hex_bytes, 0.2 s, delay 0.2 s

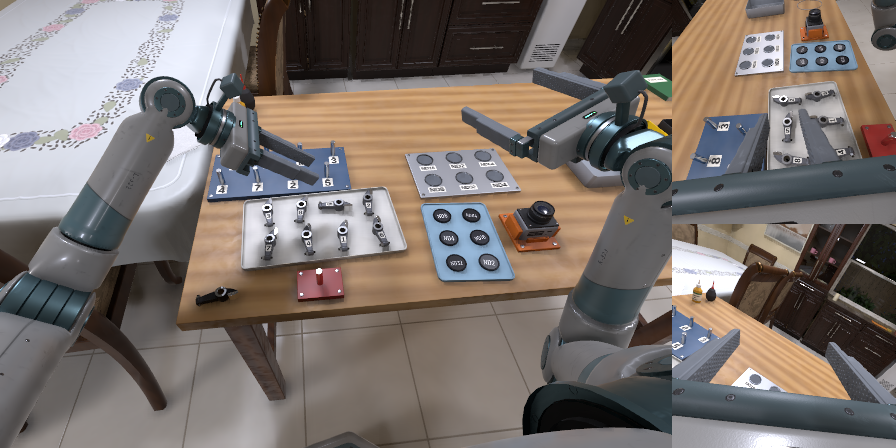R 280 291 522, -35 19 92, 87 -28 39, 128. L -53 429 500, 78 61 15, 19 1 -98, 44. Camera 557, 0 77 64, 100 0 0

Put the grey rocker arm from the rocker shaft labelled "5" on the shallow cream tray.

800800800800800800000800800800800800800A77
